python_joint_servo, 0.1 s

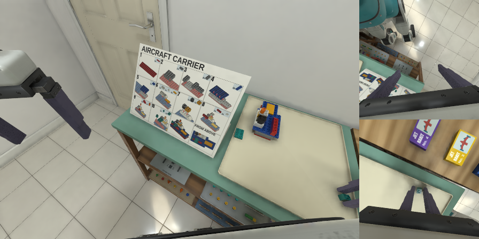R joints 104 125 -113 125 -103 86 112, 193 -513 24, 0 0 -100, -94 34 0, 28. L joints 133 61 -109 123 -63 95 -119, 340 250 244, 0 0 -100, 0 100 0, 128. Torso joints 332. Base. Camera 146 -7 496, 64 -6 -77, -9 -100 0
right.servo_j([1.817, 2.180, -1.968, 2.186, -1.799, 1.497, 1.959])
right.gripper.move(0.028)
left.servo_j([2.318, 1.057, -1.896, 2.155, -1.093, 1.658, -2.080])
left.gripper.move(0.128)
torso.move(0.332)
base.move(0.000, 0.000, 0.000)

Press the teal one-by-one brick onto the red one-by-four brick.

right.servo_j([1.817, 2.179, -1.968, 2.185, -1.799, 1.497, 1.968])
right.gripper.move(0.000)
